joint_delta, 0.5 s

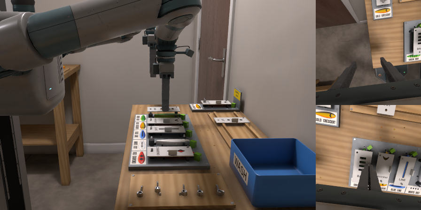R joints 108 7 -105 106 -76 73 -85, 490 67 54, 0 0 -100, 0 -100 0, 3. L joints 93 63 -73 128 104 -105 68, 449 325 135, 0 0 -100, 2 -100 0, 80. Torso joints 622. Base. Camera 427 -909 350, 4 96 -28, 100 -4 0

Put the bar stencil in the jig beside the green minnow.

R492497484502488485504497 L499500499501498501500500 T501 B500500500
